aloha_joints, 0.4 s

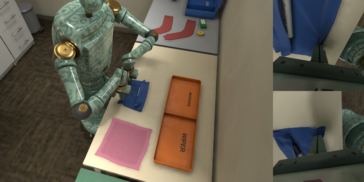R joints 72 41 -85 128 99 -112 21, 369 -142 25, 1 -1 -100, -98 -19 0, 2. L joints 73 14 -90 116 100 -117 61, 342 3 15, 0 0 -100, -98 -20 0, 2. Torso joints 235. Base. Camera 819 -796 1091, -29 55 -78, 89 46 -1
[1.272, 0.252, -1.572, 2.019, 1.752, -2.049, 1.059, 0.02, 1.264, 0.722, -1.488, 2.237, 1.731, -1.960, 0.371, 0.01, 0.235, 0.000, 0.000, 0.000]

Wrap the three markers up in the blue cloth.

[1.302, 0.251, -1.570, 2.034, 1.788, -2.055, 1.079, 0.03, 1.264, 0.722, -1.488, 2.236, 1.731, -1.960, 0.370, 0.03, 0.235, 0.000, 0.000, 0.000]
